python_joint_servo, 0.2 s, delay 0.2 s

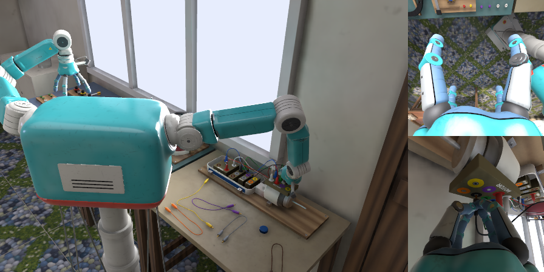R joints 4 108 -75 95 71 24 -17, 263 -681 157, 65 -3 -76, 56 69 46, 2, tips 0 -2 120, 6 0 123, 0 13 120, -13 0 120. L joints 79 62 -41 108 -77 115 -24, 405 260 474, 1 0 -100, 0 -100 0, 126, tips 0 73 123, 73 0 123, 0 -73 123, -73 0 123. Torso joints 568. Base. Camera -930 -368 1046, 86 4 -50, 5 -100 2
right.servo_j([0.069, 1.889, -1.313, 1.661, 1.248, 0.422, -0.290])
right.gripper.move(0.002)
right.move_thumb(0.000, -0.002, 0.120)
right.move_index(0.006, 0.000, 0.123)
right.move_middle(0.000, 0.013, 0.120)
right.move_ring(-0.013, 0.000, 0.120)
left.servo_j([1.371, 1.086, -0.721, 1.884, -1.336, 2.012, -0.419])
left.gripper.move(0.126)
left.move_thumb(0.000, 0.073, 0.123)
left.move_index(0.073, 0.000, 0.123)
left.move_middle(0.000, -0.073, 0.123)
left.move_ring(-0.073, 0.000, 0.123)
torso.move(0.568)
base.move(0.000, 0.000, 0.000)

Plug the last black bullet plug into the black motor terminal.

right.servo_j([0.064, 1.883, -1.316, 1.659, 1.253, 0.423, -0.296])
right.gripper.move(0.000)
right.move_thumb(0.000, 0.023, 0.096)
right.move_index(-0.034, 0.000, 0.076)
right.move_middle(0.000, -0.023, 0.086)
right.move_ring(0.023, 0.000, 0.086)
left.servo_j([1.373, 1.084, -0.722, 1.884, -1.335, 2.012, -0.418])
